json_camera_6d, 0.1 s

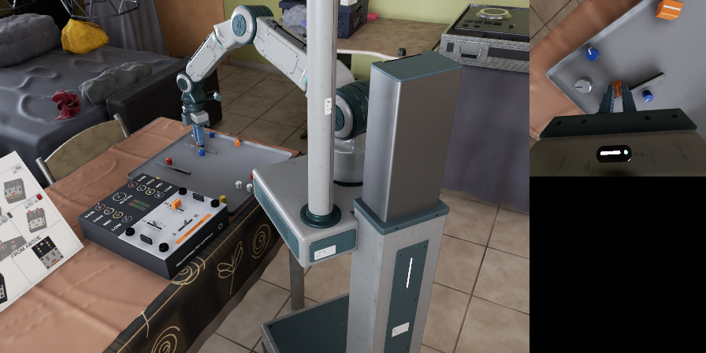R -227 -125 1661, 6 83 56, 54 44 -72, 13. Base. Camera 842, -6 -83 -56
{"arm": {"position": [-0.227, -0.125, 1.661], "rotation": [0.840, -0.340, 0.423, 0.540, 0.444, -0.715], "gripper": 0.013}, "base": [0.000, 0.000, 0.000]}

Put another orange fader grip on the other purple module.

{"arm": {"position": [-0.227, -0.125, 1.661], "rotation": [0.840, -0.340, 0.423, 0.540, 0.444, -0.715], "gripper": 0.000}, "base": [0.000, 0.000, 0.000]}
